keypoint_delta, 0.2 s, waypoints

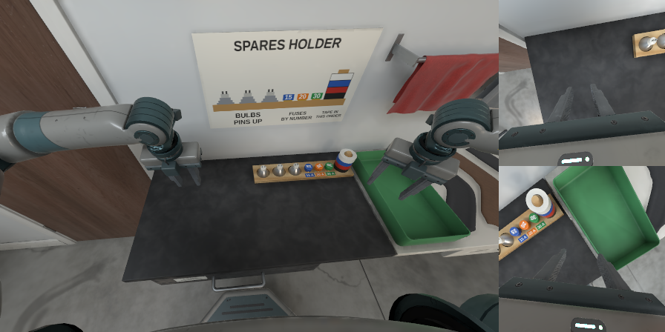R 408 476 315, 8 99 12, 80 0 -60, 78. L -185 475 337, -1 98 18, 100 -1 8, 44. Base. Head -4 50. Camera 1423, 0 77 64, 100 0 0

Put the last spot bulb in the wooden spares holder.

R499500500502500501501499499 L461500487498501496498499496 B501500500 E501497
